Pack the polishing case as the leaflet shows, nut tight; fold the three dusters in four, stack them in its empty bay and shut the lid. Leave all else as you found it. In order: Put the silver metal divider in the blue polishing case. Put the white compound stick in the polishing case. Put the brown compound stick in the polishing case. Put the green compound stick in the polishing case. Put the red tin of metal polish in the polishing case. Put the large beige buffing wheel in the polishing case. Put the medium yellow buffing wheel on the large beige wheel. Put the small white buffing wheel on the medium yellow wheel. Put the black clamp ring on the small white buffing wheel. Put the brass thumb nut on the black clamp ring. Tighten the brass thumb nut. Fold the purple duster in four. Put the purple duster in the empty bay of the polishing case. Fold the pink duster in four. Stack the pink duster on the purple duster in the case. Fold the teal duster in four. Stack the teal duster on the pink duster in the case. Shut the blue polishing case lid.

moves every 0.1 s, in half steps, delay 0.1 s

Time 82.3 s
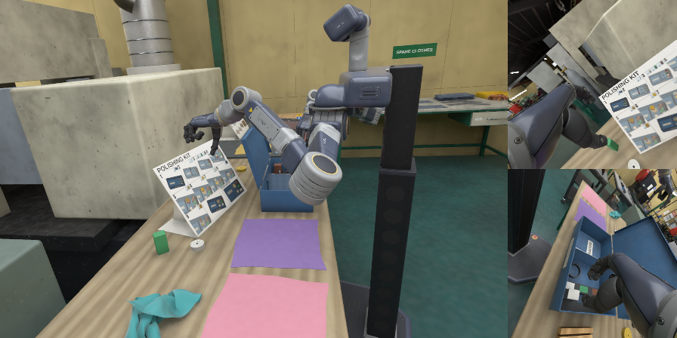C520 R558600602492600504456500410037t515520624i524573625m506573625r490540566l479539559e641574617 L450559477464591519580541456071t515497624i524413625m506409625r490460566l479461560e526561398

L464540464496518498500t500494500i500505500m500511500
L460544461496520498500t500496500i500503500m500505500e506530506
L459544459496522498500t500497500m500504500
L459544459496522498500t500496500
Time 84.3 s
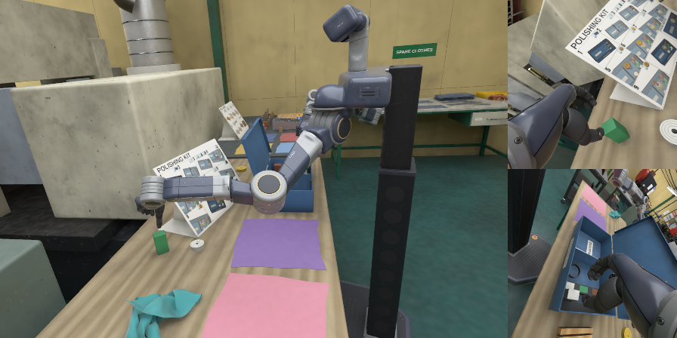C520 R557600602492600504456500410037t515520624i524573625m506573625r490540566l479539559e641574617 L408615463482596524543529415047t515484624i524422625m507422625r490460566l479461560e501579421

L498520502
hold
L502500500
hold
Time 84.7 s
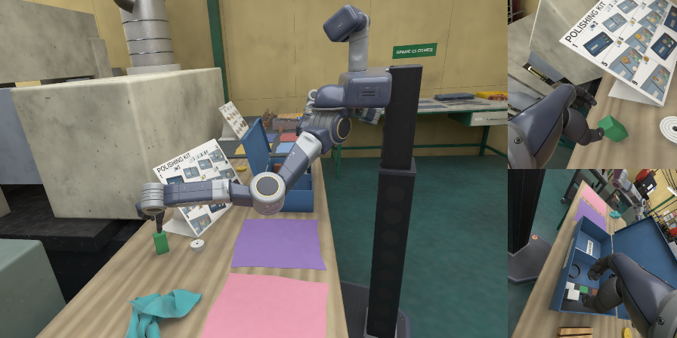C520 R557600602492600504456500410037t515520624i524573625m506573625r490540566l479539559e641574617 L407619463482596523543529415047t515484624i524422625m507422625r490460566l479461560e501580423

L502498500
L502502500
L502510500
L502522500
L500530500
